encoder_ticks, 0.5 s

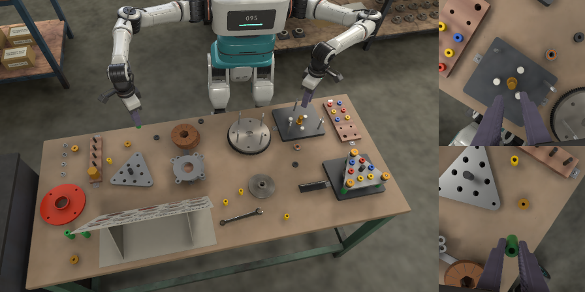R joints 117 57 -119 64 -75 91 -117, 518 -494 153, 0 1 -100, -87 -50 -1, 21. L joints 107 43 -95 97 -77 95 -76, 473 206 162, 0 0 -100, 77 -64 0, 27. Torso joints 299. Base. Camera 1304 -212 1157, -54 4 -84, 6 100 0
3380,2699,699,2771,1200,3089,719,21,3262,2532,968,3147,1171,3129,1184,27,299,0,0,2048

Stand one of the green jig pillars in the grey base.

3419,2611,712,2833,1243,3120,859,0,3261,2532,968,3148,1170,3128,1184,27,299,0,0,2048
